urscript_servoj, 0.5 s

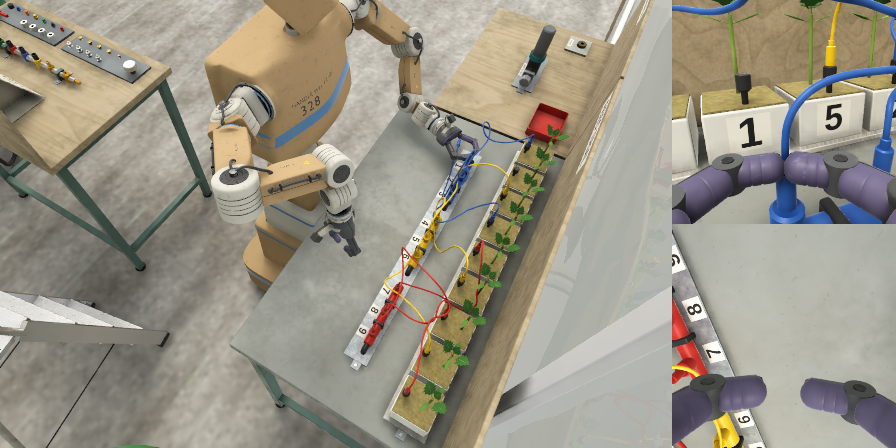R joints 119 50 -111 118 -82 12 -5, 362 -331 1040, 7 0 -100, -94 34 -7, 18, tips 0 -18 130, 0 17 130. L joints 36 42 -94 82 53 -7 149, 533 233 929, 94 -35 -3, -35 -94 1, 0, tips 0 8 130, 0 -7 131. Torso joints 558. Base. Camera 639 -831 2083, -27 45 -85, 86 51 0
servoj([2.0697, 0.8780, -1.9313, 2.0532, -1.4227, 0.2116, -0.0787]) # right
rq_move(219) # right
set_thumb([0.000, -0.018, 0.130]) # right
set_index([0.000, 0.017, 0.130]) # right
servoj([0.6348, 0.7263, -1.6410, 1.4362, 0.9195, -0.1144, 2.5966]) # left
rq_move(255) # left
set_thumb([0.000, 0.008, 0.130]) # left
set_index([0.000, -0.007, 0.131]) # left
set_torso([0.558])
set_base([0.000, 0.000, 0.0000])

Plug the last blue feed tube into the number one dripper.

servoj([2.0694, 0.8784, -1.9313, 2.0546, -1.4225, 0.2111, -0.0774]) # right
servoj([0.6984, 0.9779, -1.6824, 1.7298, 0.7814, -0.1440, 2.5761]) # left
rq_move(213) # left
set_thumb([0.000, 0.019, 0.130]) # left
set_index([0.000, -0.018, 0.131]) # left
set_base([0.000, 0.000, 0.0002])
